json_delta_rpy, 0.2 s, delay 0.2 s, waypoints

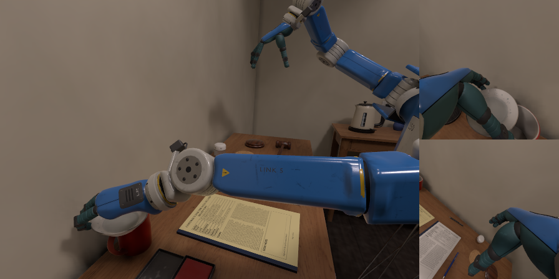R 570 -62 436, 0 0 -100, 100 0 0, 96, tips 15 -12 123, 21 106 124, 4 106 125. L 790 511 132, 58 -30 -75, -61 -77 -17, 96, tips 18 24 117, 21 -101 125, 3 -92 125. Base. Camera 475 780 406, 35 -89 -30, -93 -36 0

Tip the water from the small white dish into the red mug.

{"right": {"position": {"x": -0.4, "y": -1.1, "z": 0.2}, "rotation": {"roll": 0.1, "pitch": -0.1, "yaw": 0.0}}, "left": {"position": {"x": -0.4, "y": 0.6, "z": 4.5}, "rotation": {"roll": 4.3, "pitch": 1.9, "yaw": 1.4}, "grip": 0.94, "thumb": {"thumb_x": -2.2, "thumb_y": -3.3, "thumb_z": 1.2}, "index": {"index_x": 0.1, "index_y": -0.3, "index_z": 0.2}, "middle": {"middle_x": 0.9, "middle_y": 17.8, "middle_z": -2.6}}, "base": {"forward": 0.0, "left": -0.3, "turn_left": 0.0}}
